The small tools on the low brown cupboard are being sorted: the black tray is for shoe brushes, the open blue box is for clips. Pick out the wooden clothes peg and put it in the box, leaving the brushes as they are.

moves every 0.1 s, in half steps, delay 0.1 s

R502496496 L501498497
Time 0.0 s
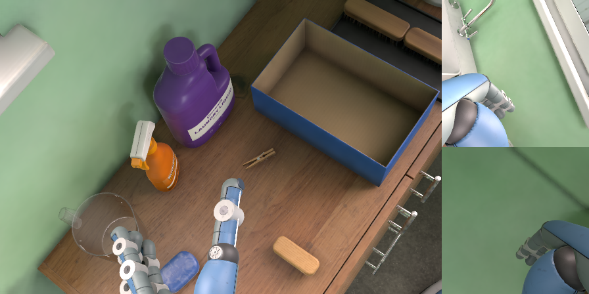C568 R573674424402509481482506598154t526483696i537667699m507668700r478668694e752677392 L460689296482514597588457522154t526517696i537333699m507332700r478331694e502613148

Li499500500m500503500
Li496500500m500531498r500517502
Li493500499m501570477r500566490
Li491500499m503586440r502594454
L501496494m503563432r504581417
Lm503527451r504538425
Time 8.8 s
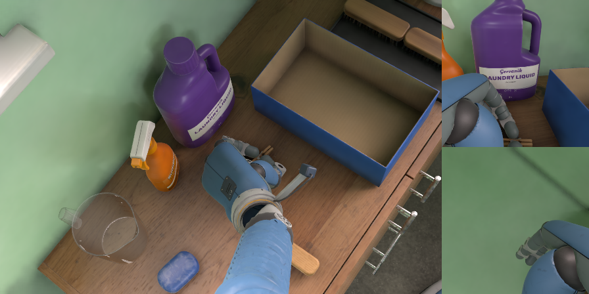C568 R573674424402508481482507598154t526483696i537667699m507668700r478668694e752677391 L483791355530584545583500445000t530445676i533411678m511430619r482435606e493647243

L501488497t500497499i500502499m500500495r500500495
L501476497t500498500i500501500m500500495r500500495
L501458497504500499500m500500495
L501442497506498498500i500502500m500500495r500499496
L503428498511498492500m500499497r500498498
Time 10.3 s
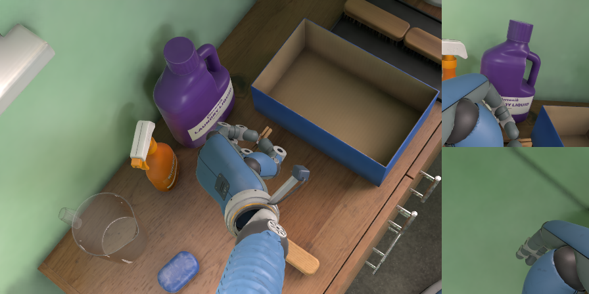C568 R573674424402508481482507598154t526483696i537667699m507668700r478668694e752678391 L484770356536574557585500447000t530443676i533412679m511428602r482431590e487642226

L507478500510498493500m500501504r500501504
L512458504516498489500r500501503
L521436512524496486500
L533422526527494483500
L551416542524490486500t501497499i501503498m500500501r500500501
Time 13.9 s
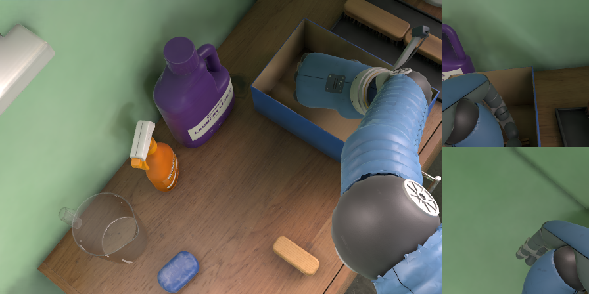C568 R573674424402509481482507598154t526483696i537667699m507668700r478668694e751677392 L523788395511594533595500468000t530441675i533411678m511430606r482434596e524654281

L499452496503500501500t500509500r500501509
L499434496504500499500t500503499i499497500m500499509
L499410496
L501390494505500497500t500499500
L500372486507500495500
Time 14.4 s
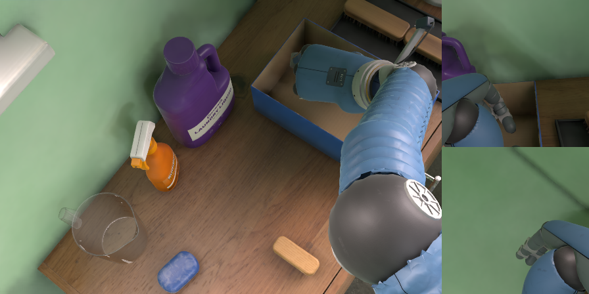C568 R573674424402508481482507598154t526483696i537667699m507668700r478668694e751677392 L523776395511593536595501469013t529453676i531398678m511430620r482435606e522647279

L495364472511500495500
L491366448517500493500e451418422
L486376424523502491500
L484396399528502488500
L481416382534502486500
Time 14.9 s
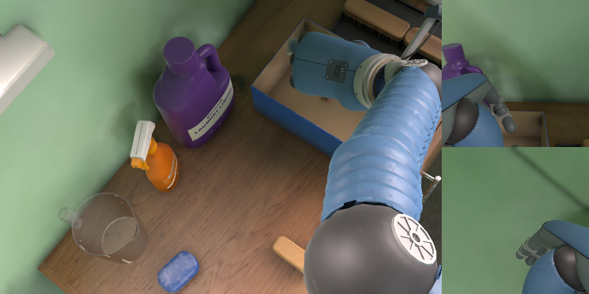C568 R573674424402508481481506598154t526483696i537667699m507668700r478668694e751677392 L522750387513588546595502469012t530452676i531398678m511430620r482435606e515628266

L481440374536502485500e392514348
L483458378534502486500e395540349
L486472393530502487500
L489482410525502487500
L494488439
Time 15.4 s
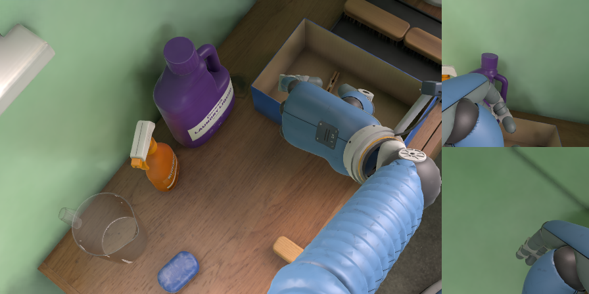C568 R573674424402509481482506598154t526483696i537667699m507668700r478668694e752677392 L518739365519574565595502469012t530452676i531398678m511430620r482435606e495628236

hold
L500498486504500495500
L501500494501500497500
hold
hold
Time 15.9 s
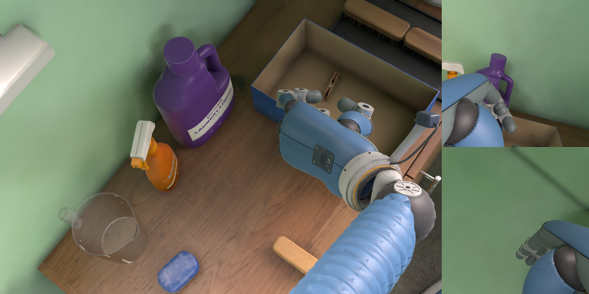C568 R573674424402508481482507598154t526483696i537667699m507668700r478668694e752677392 L518738360522569569595501469012t530452676i531398678m511430620r482435606e489633226

L499496496
hold
L499494496
L500494493
L500494493
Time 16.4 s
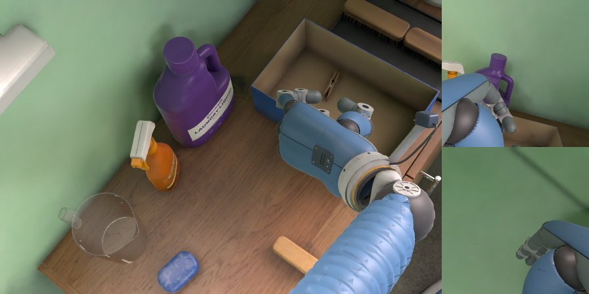C568 R573674424402509481482507598154t526483696i537667699m507668700r478668694e751677392 L518737360522569568595500469012t530452676i531398678m511430620r482435606e489632225

hold
hold
hold
hold
hold
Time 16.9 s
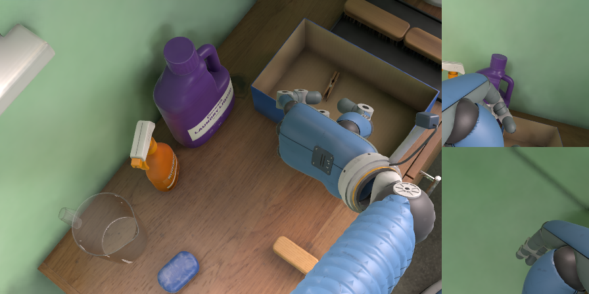C568 R573674424402508481482507598154t526483696i537667699m507668700r478668694e752677392 L518737359522569568595500469012t530452676i531398678m511430620r482435606e489632225

hold
hold
hold
hold
hold
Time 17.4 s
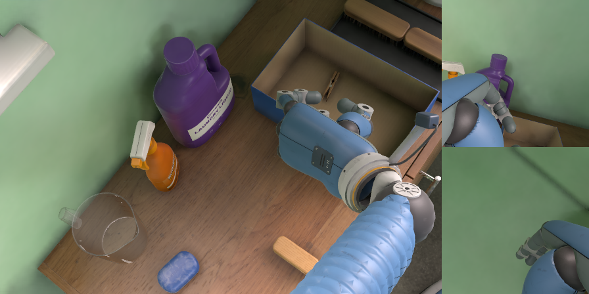C568 R573674424402508481482507598154t526483696i537667699m507668700r478668694e752677392 L518737359522569568595500469012t530452676i531398678m511430620r482435606e489632225

done
